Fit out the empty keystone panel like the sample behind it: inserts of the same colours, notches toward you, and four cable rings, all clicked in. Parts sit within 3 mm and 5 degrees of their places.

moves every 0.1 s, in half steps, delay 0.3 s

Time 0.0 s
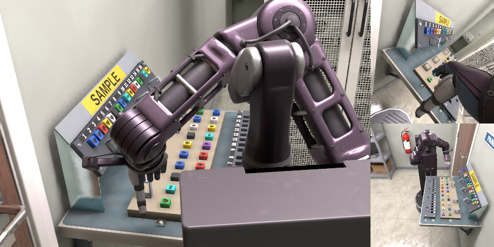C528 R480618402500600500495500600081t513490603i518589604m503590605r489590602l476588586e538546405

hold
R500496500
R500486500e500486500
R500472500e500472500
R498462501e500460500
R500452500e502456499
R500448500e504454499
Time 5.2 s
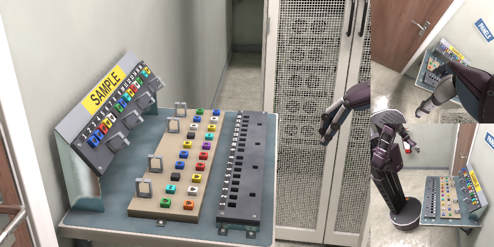C528 R566581378500600500409500542081t513490603i518589604m503590605r489590602l476588586e589509429

B496472538
B497478531
B497483523
B498489515
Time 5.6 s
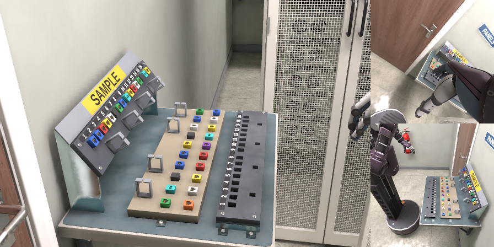C528 R578581383500600500404500528081t513490603i518589604m503590605r489590602l476588586e593509437

hold
hold
hold
hold
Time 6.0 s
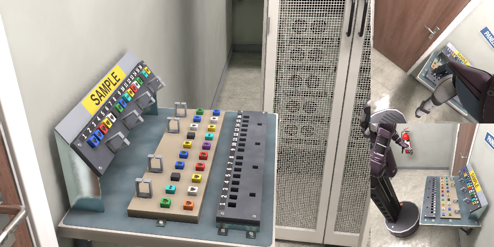C528 R582581385500600500402500522081t513490603i518589604m503590605r489590602l476588586e595509441

hold
hold
hold
hold
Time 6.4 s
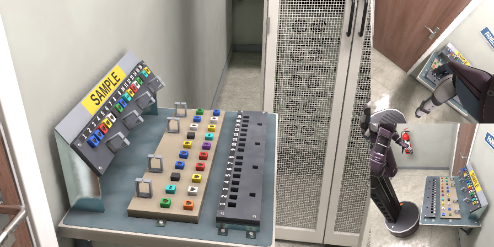C528 R582581384500600500403500522081t513490603i518589604m503590605r489590602l476588586e595509441

hold
Ri499500500m500489500r500496501
Ri497500500m500467492r500476499l501487505
Ri496500500m501452473r501449481l504461502
Ri496500500m502460461r502450459l506447481
Rm502479466r503470456l505459462
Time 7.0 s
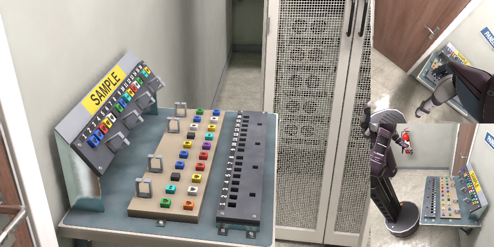C528 R582581385500600500403500522081t513490603i518589604m503588605r489589602l476588586e595509441

Rl503483464
Rm500499493l501498482
Rr500501497
R497502503t500509501i500490501r500500498l500500497
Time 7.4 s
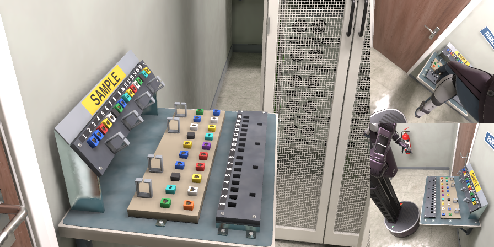C528 R582581385500600500403500522061t513490603i513588604m505538569r492534567l482534571e595509441

R493506512t500512501i500488501r500500499e511490509
R485512527t500515501i500487501e516484518
R477518544t500512500i500489500e505488532
R467524559t500512500i500489500e498492542
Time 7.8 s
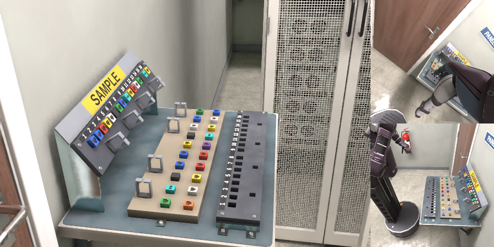C528 R582581385500600500402500522058t513491604i513586605m505537562r492534556l482532553e595509441

R458532577t500513500i500490500e487496556
R452536587500498500500t500511500i500490500e468508570
R451540589t501509499i501490498m500500499r500500499l501500499e450524579
R451540589t500499500i500497500m501500500r500499500l501500500e463522575
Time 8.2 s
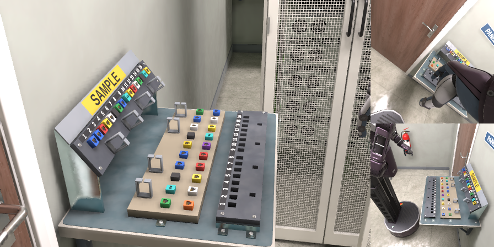C528 R577585393500600500402500522033t513508605i513569606m505537562r492534556l482532550e596507447

R451538589t500501499i500496499r501500500e479516571
R453536589t501520494i502479493m500500499r500500499l500501499
R454536586t500504499i500496499m499500500r500501500l500501500e474534582
R452538587t501517495i502485495m500500498r500500498l500500498e476544590
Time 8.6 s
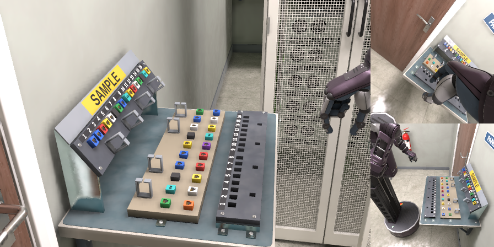C528 R567593412500600499402500521016t513519604i513558605m505537562r492534555l482532550e588510463

R451540589t499491503i498513504m500500501r500500501l500500501
R453538589i499511503
R452536587t499489503l500500501
R452536585502498501500
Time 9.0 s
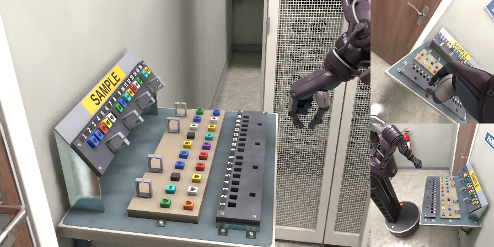C528 R557601431500600499402501521002t513528602i514548602m505537561r492534555l482533550e584516481

R452538585e511562588
R452538587e516582597
R450538587e522598598
R452538587e531598587
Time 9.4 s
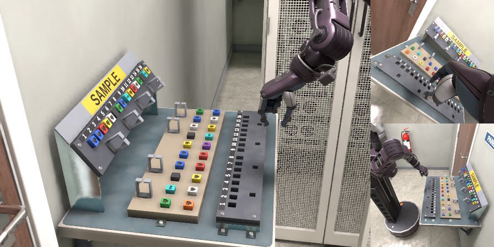C528 R546609450500600500402500520014t512520604i513558605m505537562r492534556l482533550e584526499

R452538587e537582571
R452536587e536566552
R452536585e530558539
R452536585e525546528
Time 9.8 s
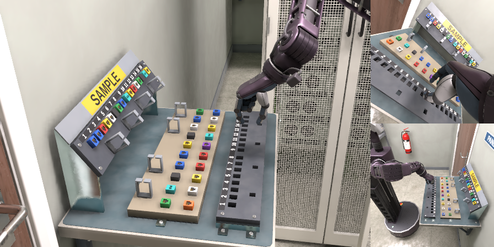C528 R536618469501600500402501520015t512520604i513559605m505537562r492534556l482533550e588545519

R452536587e515532516
R456534579501498502500e512532513
R463530567e507534510
R473524550
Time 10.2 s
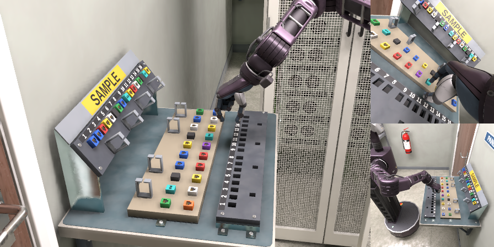C528 R525626488501600500402501520015t512520604i513559605m505537562r492534556l482533550e594558527

R482516532
R490512515
hold
R500500500
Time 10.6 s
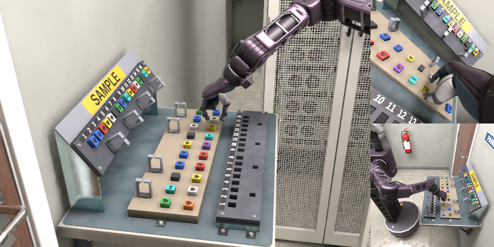C528 R517633503500600500402500519015t512520604i513559605m505537562r492534556l482533550e596564529

hold
hold
hold
hold
R500498494
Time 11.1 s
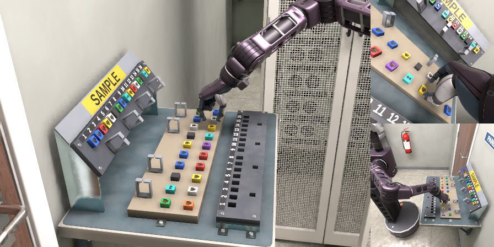C528 R516634506500600500402500519015t512520604i513559605m505537562r492534556l482533550e595565529

hold
R503498495
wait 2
R502520499
R504538499
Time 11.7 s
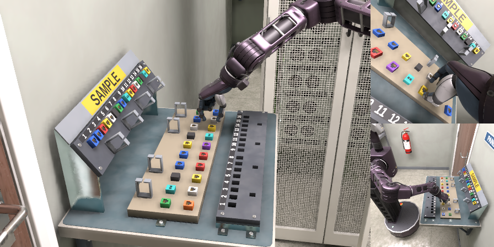C528 R516634505500600500402500519015t512520604i513559605m505537562r492534556l482533550e595565529

R504536499
R501518498
R501506498
R501500498500500500500
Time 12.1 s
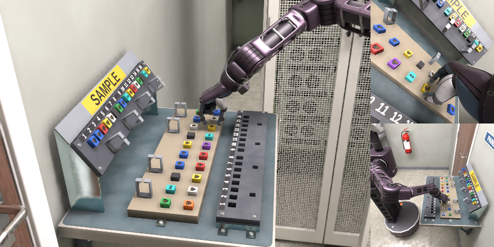C528 R516638505500600500402500519015t512520604i513559605m505537562r492534556l482533550e595567529

hold
Rt500505500i500495500
hold
Ri500495500
Rt500504500i500494500
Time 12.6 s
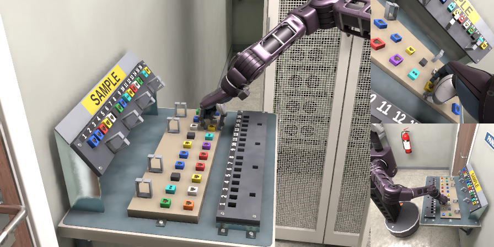C528 R516641505500600500402500519015t512520604i513559605m505537562r492534556l482533550e594569529

Rt500499500i500499500
Rt501504499i501495498m500500499r500500499
Rt501508498i502491497m500500497r500500497l500500498
Ri501491497l501500498
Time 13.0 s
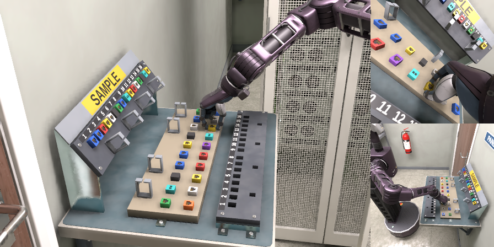C528 R516641505500600500402500519009t513524604i513555606m505537562r492534556l482533550e594569529

Rt501509498m500500497
R501490498m500500497r500500498l501500498
R501482498r500500498
R501472498t500508498m500500497r500500498l500500498
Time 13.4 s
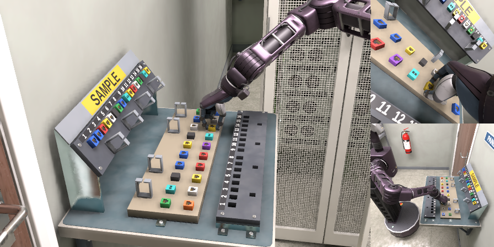C528 R516641505500600500402500519008t513525604i513553605m505537560r492534553l482533549e594569529

R503464497
R511458503m500500497r500500498l500500498
R524458512e531478514
R550470527e557484525
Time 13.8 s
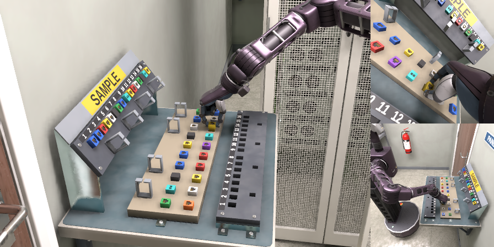C528 R516638505500600500402500519008t513525604i513553605m505537557r492534551l483533547e595567529

R572486540m500501498r500501498l500501498
R586496546e598526536
R584498546
R572506540
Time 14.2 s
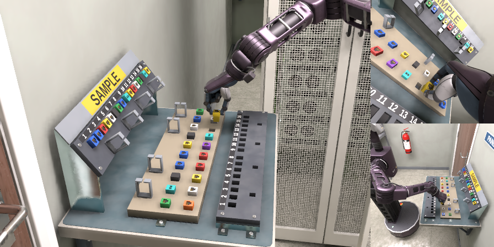C528 R521630508500600500402500519008t512525604i513553605m506537554r492534549l482533545e602563532

R554514528r499501499l500501499
R529520514
R512520505
R502512499
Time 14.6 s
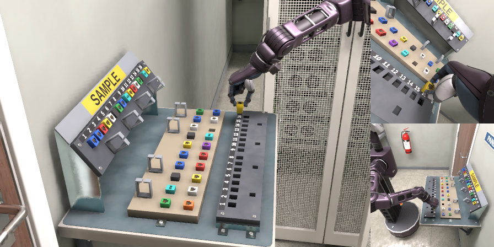C528 R538630518499600500402499519008t512525604i513553605m506538553r492534548l482534543e622568538

R499504498
hold
hold
hold
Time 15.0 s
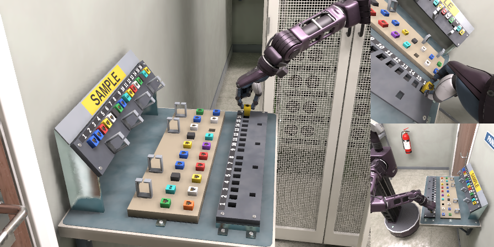C528 R542634520500600500402500519008t512525604i513553605m506538553r491535547l482535543e626570539

hold
hold
R498500499
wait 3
R499500498499500498500
R500500500497498497500
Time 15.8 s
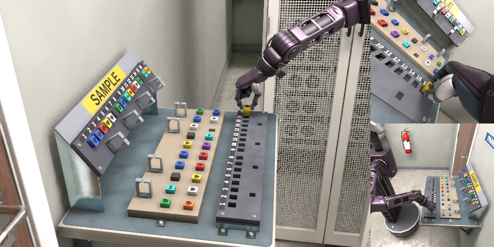C528 R542634521500600500402500519008t512525604i513553605m506538553r491535547l482535543e625570539

R500504500
R499508498
R501510496
R501510498
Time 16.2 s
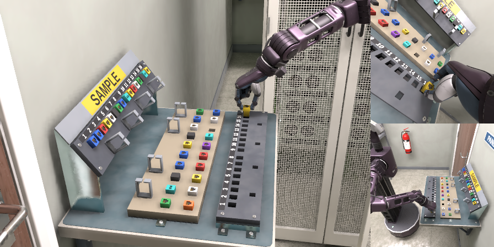C528 R542634521501600499402502519008t512525604i513553605m506538553r491535547l482535543e625570539

R501510498
R499512498
R499512498
R501510498
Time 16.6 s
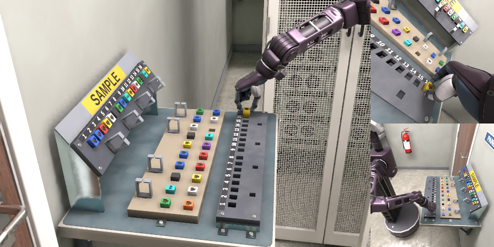C528 R542636521501600499402502518008t512525604i513553605m506538553r491535547l482535543e625570539

R501506498
hold
hold
R502500499i501492498r500501500
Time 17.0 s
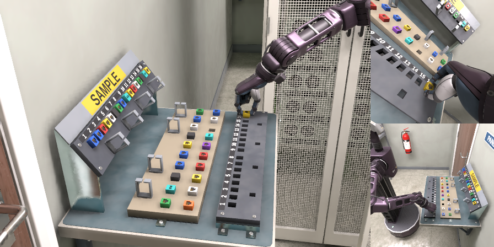C528 R542639521501600499402502518008t512525604i513553605m506538553r491535547l482535543e624571539

R500502500t500503499i500497499
Rt500499500i500501500r500499500
R501498498t500497500i500503500r500499500
R501490498501502502500t500495500i500504500
R498482499503502503500t500494500i500506500m500499503r500500501l500500502
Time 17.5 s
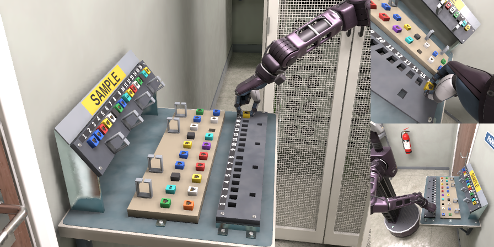C528 R542639521501600499402502518009t513525604i513554605m506538553r491536547l482535542e624571539

R491480498i500504500m500499506r500499505l500499502
R484484501m500498506l501498505
R478490502m500500506l500499503
R476498505
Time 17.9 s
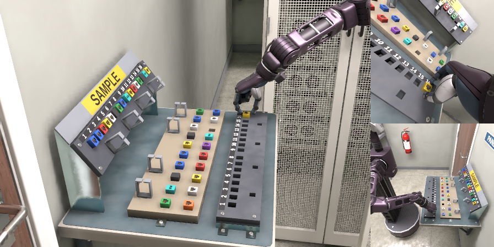C528 R541637521500600500402500519016t512519604i513559605m506537554r492535548l482535543e624571539

R482510503m500501503r500500502l500500501
R488518501l500500501
R496522499
R500530500t501503500r500500502l500500501e489504497
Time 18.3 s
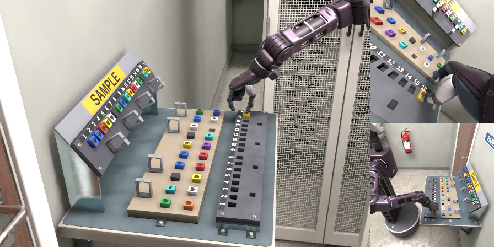C528 R537636522500600500402500519018t512518604i513560605m506537561r492534552l482533547e621570538

Rl500500501
R501530502t503504501l501500501
Rr500500501l501500501
Rt504504501
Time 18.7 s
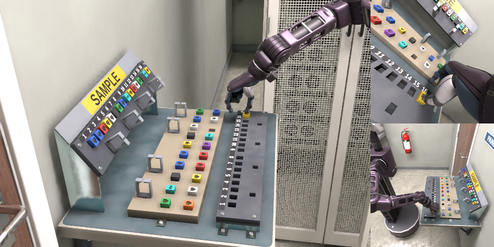C528 R536637522500600500402500519020t510516604i513560605m506537562r492534554l481533548e618570538

R499526504l500500501
R499512504t505505501
R499496502t504505501i500499500
R494490493t502505499i501495499r500500499
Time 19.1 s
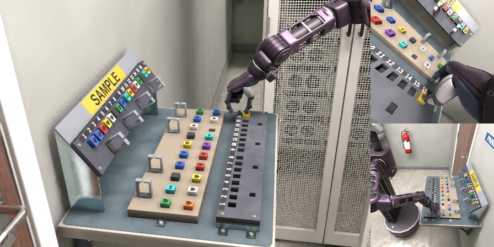C528 R536637521501600500402501519020t510516604i513560605m506537562r492534556l482533549e618569538

R486486481t500510498i501490498m500500497r500500497l500500498
R477488465t499499499i499500500m500500501r500501500l500499500
R468494453t499497501i499503501r500500501
R456498440m500500502l500500501
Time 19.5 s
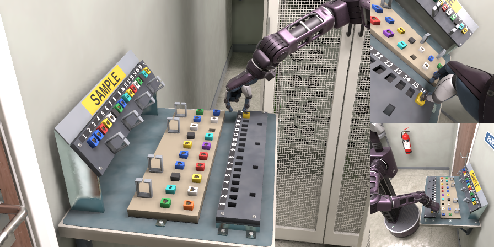C528 R535636521501600500402501519014t514521604i513558605m506537562r492534555l482533550e618569538

R449500431e428488475
R445500426
R446498428
R455498438
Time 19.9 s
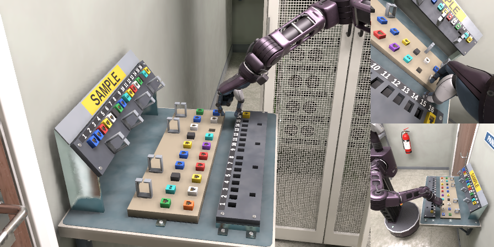C528 R527635511500600500402500519016t513519605i512559605m506537563r492534555l482533550e610568536

R465502450
R477504463
R485506477
hold
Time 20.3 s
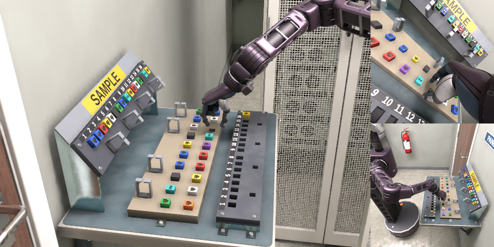C528 R517635497500600500402500519016t513519605i512559605m506537563r492534556l482533550e594567529

hold
R501498498
hold
R501502498
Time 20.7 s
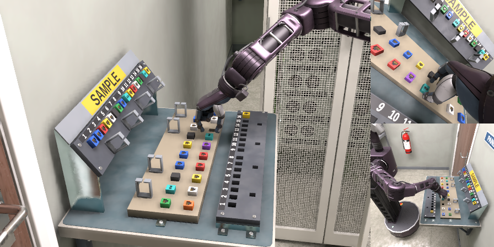C528 R514636493500600500402500519016t513519605i512559605m506537563r492534556l482533550e589568525

R501514498
R501524498
R501522498
R501516498
hold
